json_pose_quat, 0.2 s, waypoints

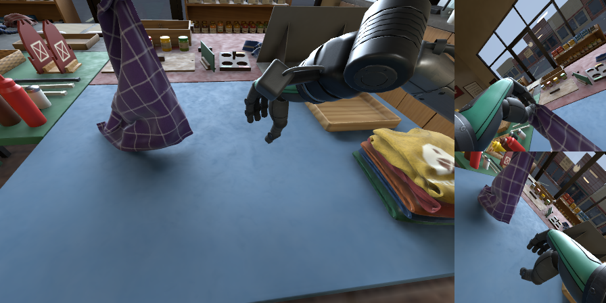R 495 -113 152, 14 4 -99, 93 35 14, 44, tips 15 17 124, 21 77 126, 4 77 125, -13 77 122, -28 79 109. L 642 136 347, 57 11 -81, -79 -17 -58, 0, tips 16 -45 122, 21 -57 125, 4 -55 124, -12 -53 122, -28 -54 109. Base. Head -6 30. Camera 204 -10 381, 70 -9 -71, -10 -99 3
{"right": {"position": [0.495, -0.113, 0.152], "rotation": [0.046, 0.568, 0.820, 0.055], "gripper": 0.044, "thumb": [0.015, 0.017, 0.124], "index": [0.021, 0.077, 0.126], "middle": [0.004, 0.077, 0.125], "ring": [-0.013, 0.077, 0.122], "little": [-0.028, 0.079, 0.109]}, "left": {"position": [0.642, 0.136, 0.347], "rotation": [0.234, -0.741, 0.598, -0.197], "gripper": 0.000, "thumb": [0.016, -0.045, 0.122], "index": [0.021, -0.057, 0.125], "middle": [0.004, -0.055, 0.124], "ring": [-0.012, -0.053, 0.122], "little": [-0.028, -0.054, 0.109]}, "base": [0.000, 0.000, 0.000], "head": [-0.105, 0.521]}

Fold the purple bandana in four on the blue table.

{"right": {"position": [0.495, -0.112, 0.152], "middle": [0.004, 0.076, 0.125], "ring": [-0.013, 0.076, 0.122], "little": [-0.028, 0.078, 0.109]}, "left": {"position": [0.633, 0.129, 0.388], "rotation": [0.250, -0.708, 0.620, -0.228], "gripper": 0.001, "thumb": [0.016, -0.054, 0.118], "index": [0.020, -0.048, 0.122], "little": [-0.027, -0.054, 0.109]}}
